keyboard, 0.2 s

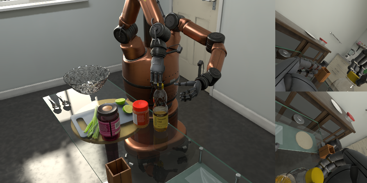R 67 476 903, 0 100 0, -24 0 -97, 23, tips 13 21 104, 18 58 106, 3 56 105, -10 50 102. L 154 515 930, -99 0 -13, -13 -1 99, 81, tips 13 10 103, 18 -89 104, 3 -89 105, -11 -90 102. Camera 1445, -2 49 87, 100 5 0

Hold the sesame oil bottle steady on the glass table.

R> x15 L> a2 f5 s1
